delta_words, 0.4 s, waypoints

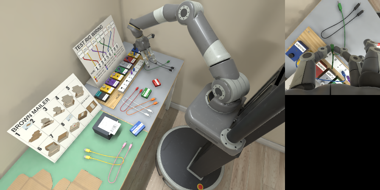R 40 872 1001, 31 94 10, 31 0 -95, 6, tips 0 -16 175, 30 102 173, 0 13 177, -30 102 172. Base. Camera 1777, 0 82 58, 100 0 0

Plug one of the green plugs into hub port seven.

R left 39 up 28 near 59 tipnear 9 cw 5 tipleft 22 close 6t500522489i500494503m500466481r500494503 B500500500
